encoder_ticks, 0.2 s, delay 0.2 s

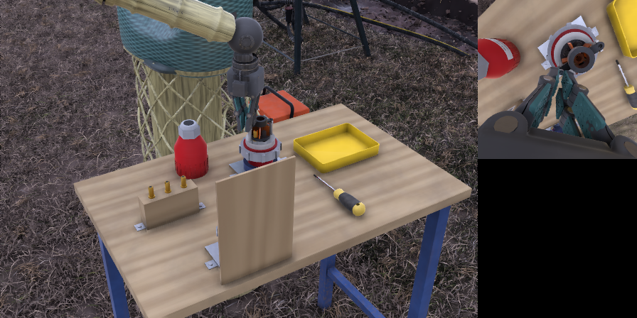R joints 126 48 46 122 -76 -65 -63, 622 -216 172, 0 1 -100, 82 58 0, 8. Torso joints 728. Base. Camera 1723 -943 913, -71 45 -54, 55 84 -2
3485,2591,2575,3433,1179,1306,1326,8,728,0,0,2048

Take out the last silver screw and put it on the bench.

3486,2591,2576,3432,1184,1303,1318,7,728,0,0,2048
